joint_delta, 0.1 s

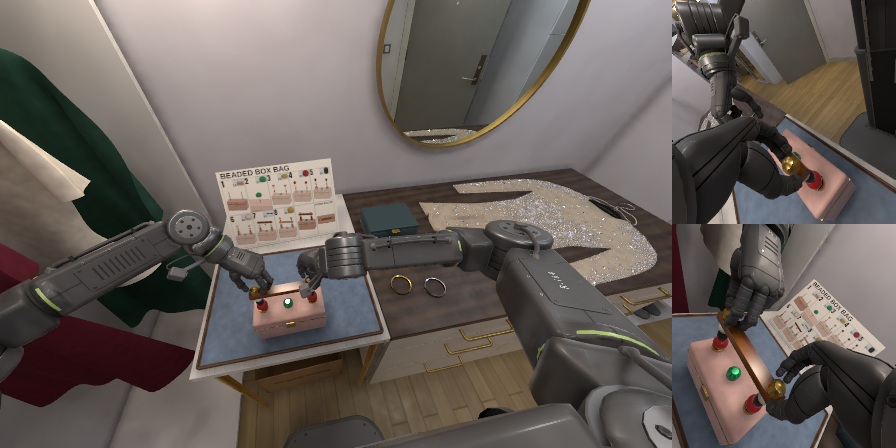R joints 68 35 -86 124 38 -72 69, 435 -3 1052, -4 8 -100, 90 43 0, 29, tips 13 19 104, 20 60 105, 6 60 105, -8 34 51, -18 33 47. L joints 66 50 -76 102 108 -71 -58, 432 131 1052, -8 2 -100, 25 97 0, 29, tips 13 -19 105, 20 -60 106, 5 -60 105, -8 -34 51, -18 -34 46. Torso joints 865. Base. Camera 135 -14 1538, 70 -12 -71, -17 -98 0

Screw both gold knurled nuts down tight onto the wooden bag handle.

R513526493485560589411501t500500500i500500500m500501501r500501503l500500501 L485543502563446581583501t500501500i500500500m500500500r500500502l501501503 B500500500
